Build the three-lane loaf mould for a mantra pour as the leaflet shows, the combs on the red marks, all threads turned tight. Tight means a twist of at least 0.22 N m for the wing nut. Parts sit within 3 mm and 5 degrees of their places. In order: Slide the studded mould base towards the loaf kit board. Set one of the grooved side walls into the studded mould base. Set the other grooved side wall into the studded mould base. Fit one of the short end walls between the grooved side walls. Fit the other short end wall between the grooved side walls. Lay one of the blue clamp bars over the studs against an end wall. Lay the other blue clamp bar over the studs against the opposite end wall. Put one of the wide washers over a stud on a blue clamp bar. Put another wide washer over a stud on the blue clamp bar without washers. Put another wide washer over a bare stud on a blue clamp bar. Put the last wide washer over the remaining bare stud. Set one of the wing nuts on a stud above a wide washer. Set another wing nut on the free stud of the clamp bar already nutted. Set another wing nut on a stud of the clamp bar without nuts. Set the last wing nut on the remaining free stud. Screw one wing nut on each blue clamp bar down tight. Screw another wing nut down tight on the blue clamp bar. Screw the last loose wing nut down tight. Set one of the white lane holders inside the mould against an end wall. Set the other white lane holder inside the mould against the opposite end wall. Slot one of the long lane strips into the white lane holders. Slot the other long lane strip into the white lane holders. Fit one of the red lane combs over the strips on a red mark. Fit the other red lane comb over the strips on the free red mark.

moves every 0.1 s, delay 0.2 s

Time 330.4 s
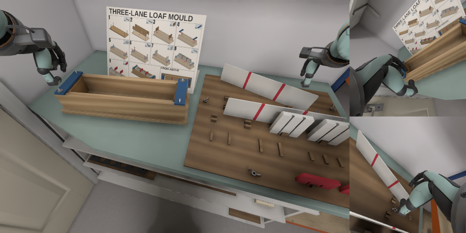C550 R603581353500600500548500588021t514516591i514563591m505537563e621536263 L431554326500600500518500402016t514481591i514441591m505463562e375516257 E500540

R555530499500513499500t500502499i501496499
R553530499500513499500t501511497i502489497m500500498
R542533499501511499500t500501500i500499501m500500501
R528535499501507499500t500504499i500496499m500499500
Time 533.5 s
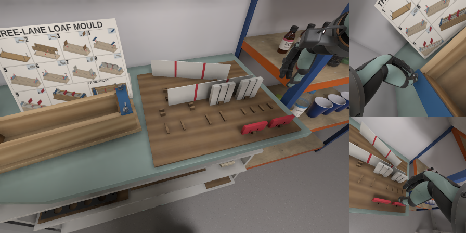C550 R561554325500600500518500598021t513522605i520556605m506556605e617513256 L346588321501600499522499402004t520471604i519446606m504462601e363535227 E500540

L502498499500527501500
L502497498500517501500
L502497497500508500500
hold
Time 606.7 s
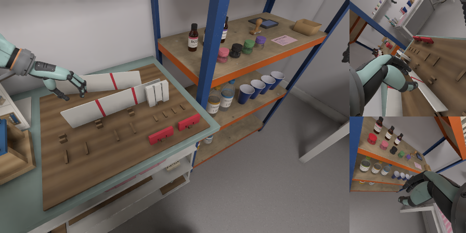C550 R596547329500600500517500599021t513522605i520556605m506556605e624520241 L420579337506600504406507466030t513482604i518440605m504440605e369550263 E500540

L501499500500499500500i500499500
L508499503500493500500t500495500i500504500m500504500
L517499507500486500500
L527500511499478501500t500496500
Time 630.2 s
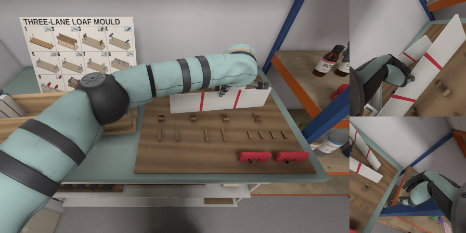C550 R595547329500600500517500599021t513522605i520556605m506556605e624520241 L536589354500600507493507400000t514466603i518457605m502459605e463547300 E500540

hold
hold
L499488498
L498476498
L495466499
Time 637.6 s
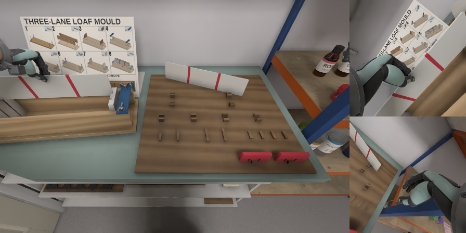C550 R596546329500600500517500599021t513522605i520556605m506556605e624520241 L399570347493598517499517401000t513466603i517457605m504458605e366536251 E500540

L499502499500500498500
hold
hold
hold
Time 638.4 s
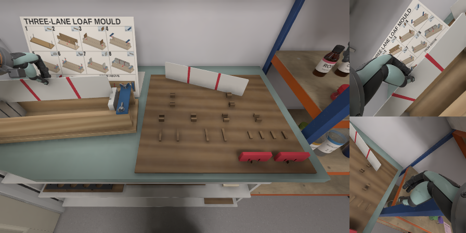C550 R596546329500600500517500599021t513522605i520556605m506556605e624520241 L399575347496598517500517401000t513466603i517457605m503458605e366537251 E500540

L500519498500500499500
L500518498
L500516499
L501514499
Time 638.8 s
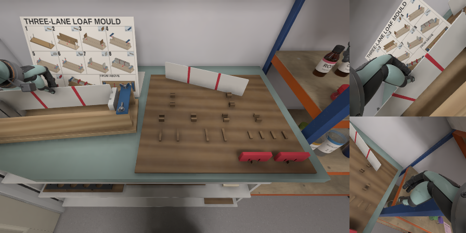C550 R596546329500600500517500599021t513522605i520556605m506556605e624520241 L399583347498598518500518402000t513466603i517457605m503458605e365539250 E500540

L501511499
L501508499
L500505499
L500503499
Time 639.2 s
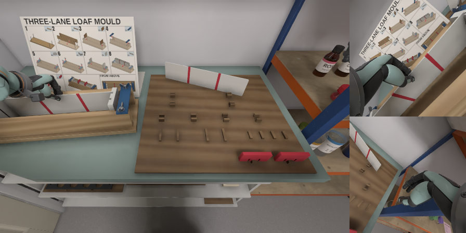C550 R596546329500600500517500599021t513522605i520556605m506556605e624520241 L399590347498598517500517402000t513466603i517457605m503458605e365542251 E500540

L500501498
hold
hold
hold
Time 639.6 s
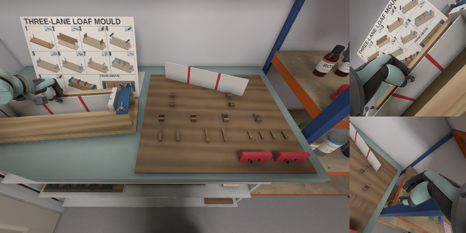C550 R596546329500600500517500599021t513522605i520556605m506556605e624520241 L399592347498598517500517402000t513466603i517457605m503458605e365543251 E500540

hold
L500499499t499482492i499513494m501508496
Lt500499500i500501500m500501500
Lt500501500i500499500m500499500
Lt500501500i499499500m499498500
Lt499501499i499498499m500498499
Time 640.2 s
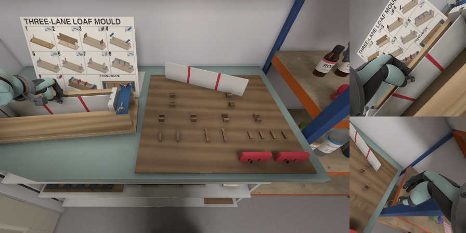C550 R596546329500600500517500599021t513522605i520556605m506556605e624520241 L399592347498598518500518402000t513468604i518456606m504457606e365543251 E500540

Lt499502499i499498499m500497499
Lt499506500i500493500m500492500
L500498499t500506501
Lt500503501
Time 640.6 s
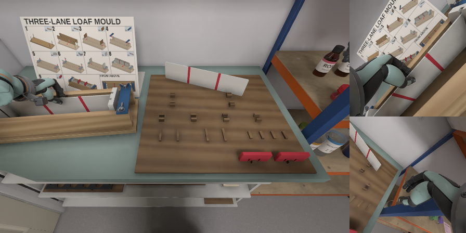C550 R596546329500600500517500599021t513522605i520556605m506556605e624520241 L399592347498598517500517402003t513470603i517454605m504454605e365543251 E500540

hold
L501493499t500499500
L502483498
L506472495499499500500
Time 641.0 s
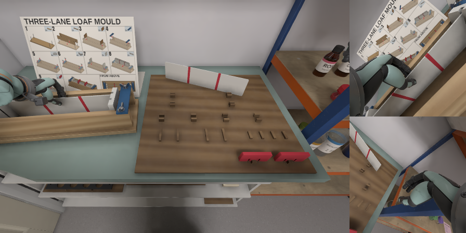C550 R596546329500600500517500599021t513522605i520556605m506556605e624520241 L399592347498598517500517402014t513474604i517448606m504448606e365543251 E500540

L514463489498498499500
L524459482496496499500
L534460476495495499500
L539463473494494499500
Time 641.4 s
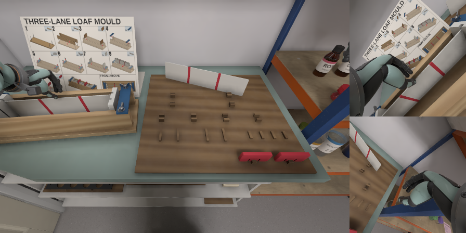C550 R596546329500600500517500599021t513522605i520556605m506556605e624520241 L403579344498599515503515401013t513473604i517448606m504448606e366537251 E500540

L540463472493494498500
L537466474493494498500
L533470477494495499500
L526475481496496499500
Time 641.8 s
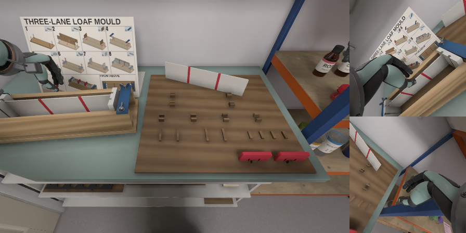C550 R596546330500600500517500599021t513522605i520556605m506556605e624520241 L420563333499600506512506401013t513473604i517448606m504448606e369533257 E500540

L518482486497497499500
L510489492
L504495496
hold
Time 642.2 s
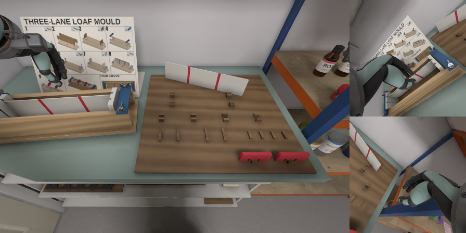C550 R596547329500600500517500599021t513522605i520556605m506556605e624520241 L430554325500600501518501402013t513473604i517448606m504448606e372529263 E500540

hold
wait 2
Rt500499500i500502500
Rt499492501i500510502m500505501
Rt499481501i499522502m499516502
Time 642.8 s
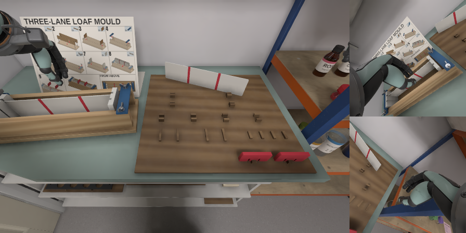C550 R596546329500600500517500599021t513522605i520556605m506556605e624520241 L430554325500600500517500402013t513473604i517448606m504448606e372529263 E500540

Rt500472499i498526500m499526501
Rt501474498i498523497m498527499
Rm498520498
Rt500492498m499510498
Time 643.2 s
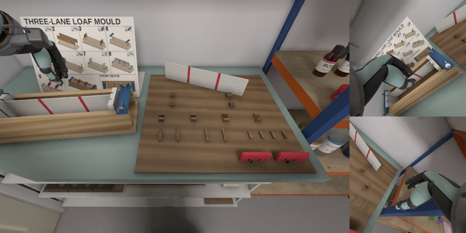C550 R596546329500600500517500599063t512502606i519580607m505575607e624520241 L430554325500600500517500402013t513473604i517448606m504448606e372529263 E500540

hold
hold
R492503506t500509501i499495500m500495500
R483508514501501500500t500515501i499489500m500489500
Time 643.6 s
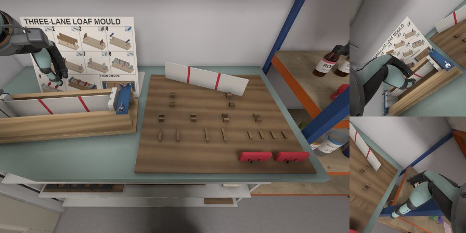C550 R596546329500600500517500599081t513490603i518587605m503589605e624520241 L430554325500600500517500402013t513473604i517448606m504448606e372529263 E500540

R474514523501502500500t500515501i500489500m500488500
R466519530501502500500t500512500m500488500
R461522534501502500500t500512500i500493499m500488500
R458523537502502500500t500514500i500489500m500488500
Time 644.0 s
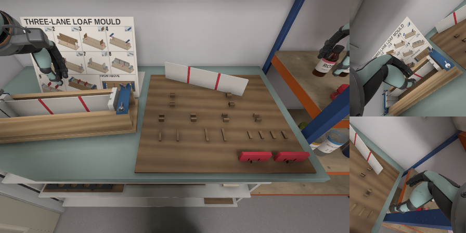C550 R585553340500600501519499598058t513505605i518575605m504577605e620517253 L430554325500600501517501402013t513473604i517448606m504448606e372529263 E500540

R457524537502502500500t500514500i500488500m500488500
R457524537502502500500t500510500i500488500m500488500e467500548
R457524538502502500500t500503500i500489500m500490500
R457524538503502500500t500503500i500495500m500495500
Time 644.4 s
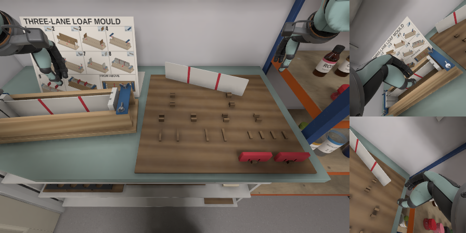C550 R566564356501600502522498597030t513520605i518563605m504563605e608517274 L430554325500600500517501402013t513473604i517448606m504448606e372529263 E500540

R458524538503502500500t500500499i500499500m500499500
R458524538502502500500t500506498i500497499m500498499
R457524538502502499500t500501500i500498500m500498500
R458524537503502499500t500504499i500496499m500498499
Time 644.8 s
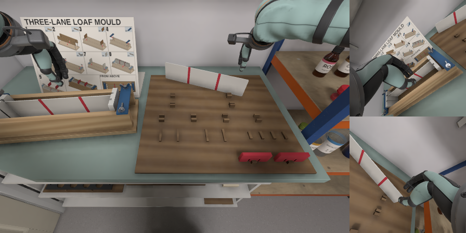C550 R550574372501600503525496597023t513522604i518558605m504558605e595520288 L430554325500600500517501402013t513473604i517448606m504448606e373529263 E500540

R462521534503502500500t501509498i500493498m500497499
R468517529t500499500i500501500m500500501
R477513521502501500500t500501500i500499500m500499500
R485508513t499494502i500504502m500501501
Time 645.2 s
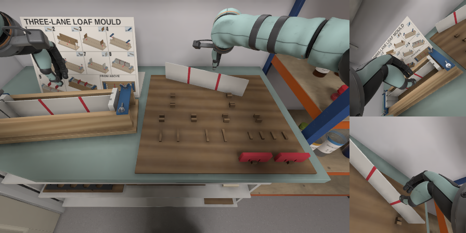C550 R533585387502600505528495596012t513528603i518552604m504555604e572530301 L430554325500600500517500402013t513473604i517448606m504448606e373529263 E500540

R493503506i500502501
hold
hold
R502498498
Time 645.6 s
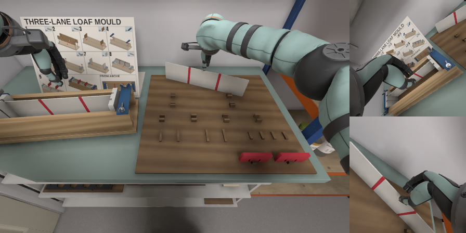C550 R527589393502600506528494596019t512523605i518555606m504555605e559537304 L430554325500600501517500402013t513473604i517448606m504448606e373529263 E500540

hold
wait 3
R502498498
R503498498
hold
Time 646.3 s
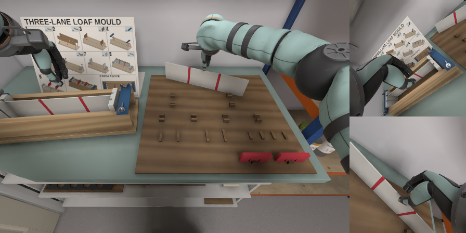C550 R527588393502600506528493596020t512523605i518556606m504555605e560537304 L430554325500600500517500402013t513473604i517448606m504448606e373529263 E500540

hold
hold
R501506498501501500500
R501513499
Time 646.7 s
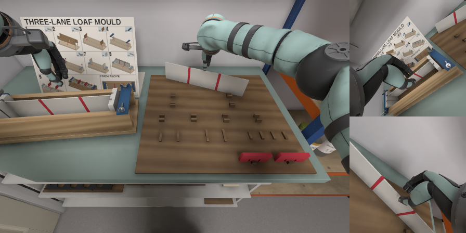C550 R527588393502600506528493596020t512523605i518556606m504555605e560537304 L430554325500600500517500402013t513473604i517448606m504448606e373529263 E500540

R501514499
R501512498
R500507498
hold
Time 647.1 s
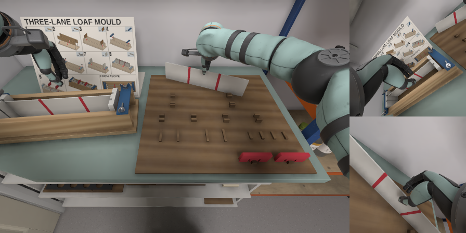C550 R527594393502600507529493595020t512523605i518556606m504555605e560539305 L430554325500600500517500402013t513473604i517448606m504448606e373529263 E500540

hold
Rt500504500i500496500m500497500
Rt500506500i500494500m500495500
Ri500494500m500495500
Rt500505500i500494500m500494500
